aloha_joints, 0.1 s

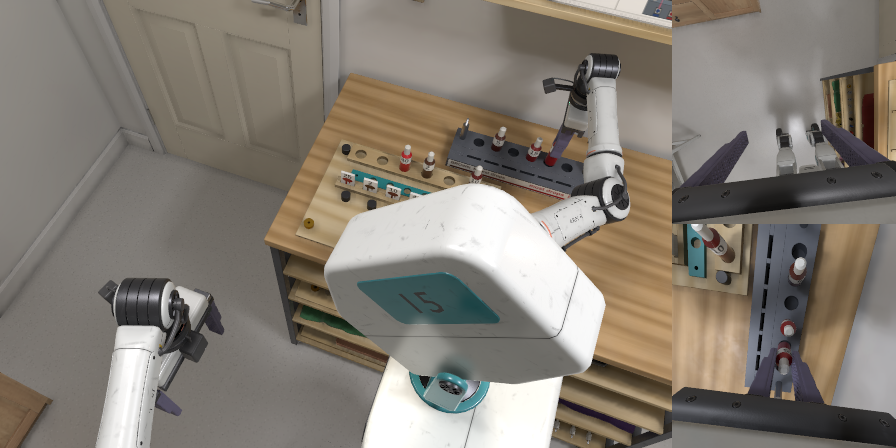R joints -59 47 94 64 -121 104 -75, -56 -769 96, 0 0 -100, 2 -100 0, 26. L joints 117 25 -94 94 -65 96 -111, 432 86 307, 0 0 -100, 0 -100 0, 128. Torso joints 390. Base. Camera 128 234 1172, 19 -47 -86, -93 -38 0
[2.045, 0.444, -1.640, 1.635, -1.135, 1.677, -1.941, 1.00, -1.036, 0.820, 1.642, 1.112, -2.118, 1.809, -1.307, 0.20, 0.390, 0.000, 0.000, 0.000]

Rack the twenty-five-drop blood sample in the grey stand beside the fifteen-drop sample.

[2.045, 0.445, -1.640, 1.636, -1.135, 1.677, -1.941, 1.00, -1.030, 0.825, 1.631, 1.099, -2.119, 1.799, -1.309, 0.00, 0.390, 0.000, 0.000, 0.000]
